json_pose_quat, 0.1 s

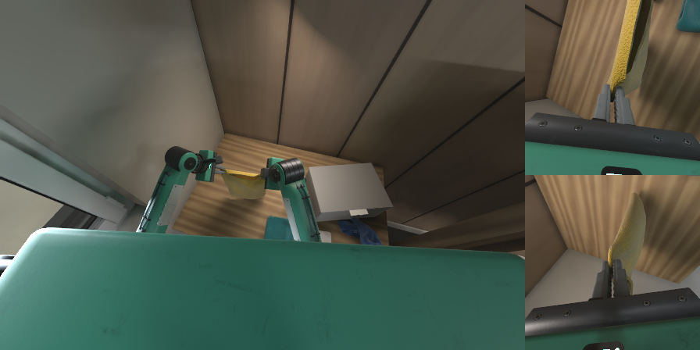R 497 15 1096, 43 35 -83, -90 5 -44, 5. L 513 191 1096, 39 -38 -84, -90 6 -44, 7. Base. Head 3 58. Camera 123 5 1702, 53 3 -85, 5 -100 0
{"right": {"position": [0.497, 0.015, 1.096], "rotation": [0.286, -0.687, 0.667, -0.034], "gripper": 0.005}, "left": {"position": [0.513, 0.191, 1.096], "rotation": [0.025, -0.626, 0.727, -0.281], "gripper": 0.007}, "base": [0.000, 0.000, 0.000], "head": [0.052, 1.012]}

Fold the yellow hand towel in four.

{"right": {"position": [0.497, 0.013, 1.094], "rotation": [0.282, -0.686, 0.669, -0.037], "gripper": 0.000}, "left": {"position": [0.514, 0.193, 1.096], "rotation": [0.028, -0.628, 0.726, -0.279]}, "head": [0.050, 1.011]}
